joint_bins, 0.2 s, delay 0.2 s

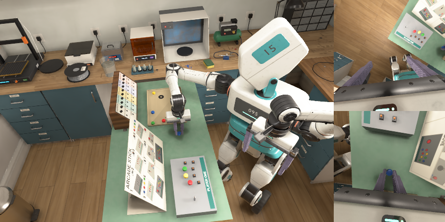R joints 88 74 -80 127 -85 97 2, 345 -310 909, -1 -1 -100, 77 -63 0, 22. L joints 157 23 -127 77 -34 104 -140, 404 176 1224, 0 0 -100, 0 -100 0, 128. Torso joints 305. Base. Camera 924 288 1951, -45 -53 -72, -71 70 -7

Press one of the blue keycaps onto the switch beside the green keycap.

127 94 128 106 125 129 140 0 128 128 128 128 128 128 128 255 128 128 128 128
